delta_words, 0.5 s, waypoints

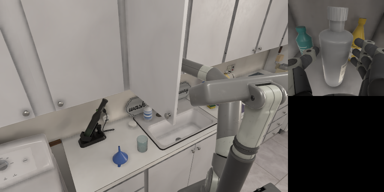R 50 445 1277, -54 15 83, 84 0 54, 91, tips 0 -58 176, 30 56 178, 0 56 178, -30 56 178. Camera 1096, 0 52 85, 100 1 0

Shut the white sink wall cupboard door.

R right 36 near 55 open 14t500493500i500507500m500507500r500507500
